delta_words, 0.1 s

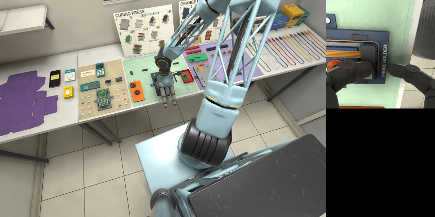R 11 802 551, 1 100 -2, 27 -2 -96, 25, tips 0 -25 157, 30 124 157, 0 23 160, -30 124 157. Base. Camera 831, 0 89 46, 100 0 0

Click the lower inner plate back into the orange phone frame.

R down 6 near 1 tipaway 0 open 1t500500500i500500500m500500500r500500500 B500500500
